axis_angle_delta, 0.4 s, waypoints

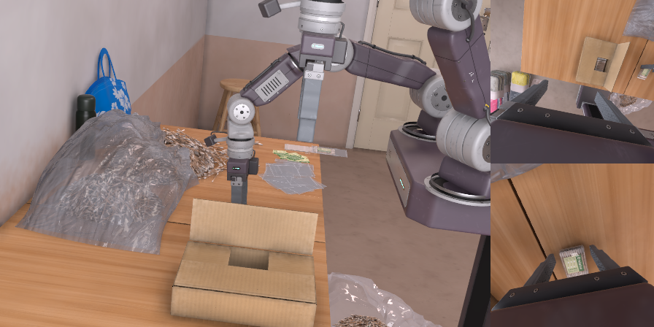R 506 -95 28, -9 1 -100, -6 -100 0, 80. L 390 401 414, 0 0 -100, 0 -100 0, 110. Camera 427 1375 685, 5 -94 -34, -99 -9 10

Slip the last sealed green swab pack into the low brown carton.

right position: 0.0 0.0 -0.5; rotation: -0.65 0.76 0.00 0.1; gripper: 5.5
left position: 0.0 0.0 0.0; rotation: 0.57 -0.82 0.01 0.1
